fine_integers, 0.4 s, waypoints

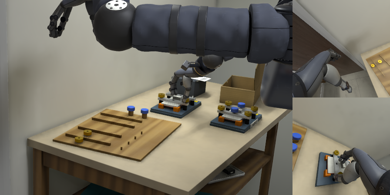R 458 -563 68, 16 -12 -98, 79 -57 20, 44, tips 17 15 125, 24 73 125, 6 73 126, -10 40 66, -22 39 59. L 610 -2 358, 0 0 -100, -100 0 0, 96, tips 15 12 123, 21 -106 124, 4 -106 125, -13 -107 122, -28 -104 102. Base. Camera 72 1142 578, 28 -92 -29, -95 -30 6
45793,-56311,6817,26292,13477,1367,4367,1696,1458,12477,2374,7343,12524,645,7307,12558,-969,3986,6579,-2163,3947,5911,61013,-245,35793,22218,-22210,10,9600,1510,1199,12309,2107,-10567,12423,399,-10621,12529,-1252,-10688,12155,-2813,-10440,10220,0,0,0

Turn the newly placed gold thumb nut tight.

46017,-59992,6814,26282,13433,1368,3681,1578,2103,12421,2370,7311,12521,642,7289,12550,-970,3989,6592,-2151,3946,5914,61093,-341,35745,22216,-22210,-4,9600,1510,1197,12309,2107,-10567,12423,399,-10621,12529,-1252,-10688,12155,-2813,-10440,10220,7,0,0
